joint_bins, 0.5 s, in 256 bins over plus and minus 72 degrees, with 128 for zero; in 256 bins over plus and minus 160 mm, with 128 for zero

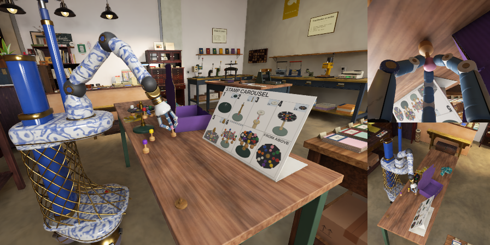R joints 13 41 -22 100 54 31 -97, 575 -237 883, 39 -1 -92, 84 42 35, 17, tips 0 -15 146, 15 9 146, -15 8 146. Torso joints 532. Base. Camera 465 -1096 1191, 19 93 -32, 98 -22 -4

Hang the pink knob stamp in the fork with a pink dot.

138 121 132 140 131 125 114 4 128 127 128 128 128 128 128 129 129 128 128 128 128
